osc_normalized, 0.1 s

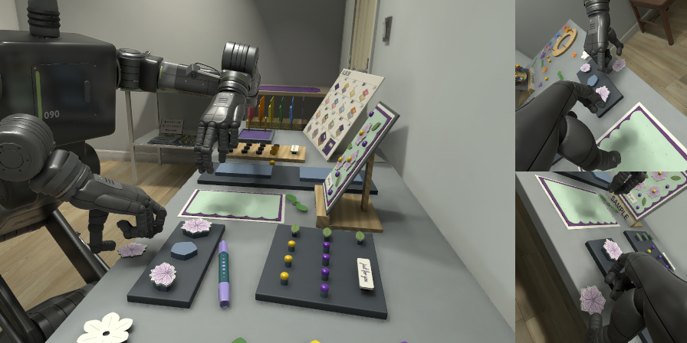R 509 -165 13, 8 10 -99, 50 85 12, 29, tips 16 16 107, 16 78 108, 6 43 75, -10 40 66, -22 39 59. L 510 46 103, 1 -4 -100, -28 96 -4, 66, tips 15 -6 125, 24 -87 125, 6 -87 125, -10 -40 66, -21 -39 59. Base. Camera 956 -508 325, -50 80 -32, 84 54 3

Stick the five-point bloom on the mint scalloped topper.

[-0.001, 0.002, -0.002, -0.022, 0.014, 0.099, 0.39, 0.000, 0.000, 0.000, 0.000, 0.000, 0.000, 0.000, 0.000, 0.000, 0.000, 0.000, 0.000, 0.000, 0.000, 0.000, 0.000, 0.000, 0.000, 0.000, 0.000, 0.000, -0.37, 0.000, 0.000, 0.000, 0.000, 0.000, 0.000, 0.000, 0.000, 0.000, 0.000, 0.000, 0.000, 0.000, 0.000, 0.000, 0.000, 0.000, 0.000]
